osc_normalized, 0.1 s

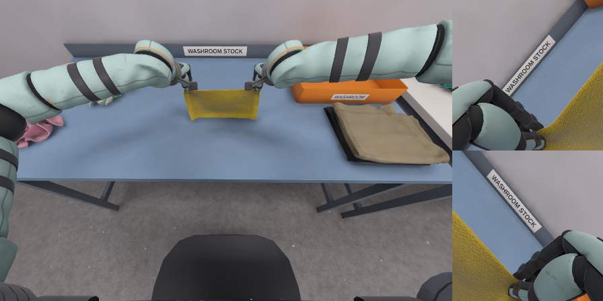R 639 -102 947, 23 3 -97, 97 11 23, 0, tips 14 30 105, 18 43 106, 3 42 106. L 641 128 946, 23 -3 -97, -97 11 -24, 0, tips 12 -29 105, 18 -42 105, 2 -43 106. Base. Head 0 46. Camera 184 0 1274, 52 0 -85, 0 -100 0

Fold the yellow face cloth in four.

[0.002, -0.004, 0.006, -0.002, 0.001, 0.007, 1.00, 0.000, 0.004, -0.006, 0.000, 0.000, 0.000, 0.000, 0.000, 0.000, 0.006, -0.003, 0.005, 0.000, 0.000, 0.000, 1.00, 0.000, 0.000, 0.000, 0.000, 0.000, 0.000, 0.000, 0.000, 0.000, 0.000, 0.000, 0.000, 0.000, 0.000]
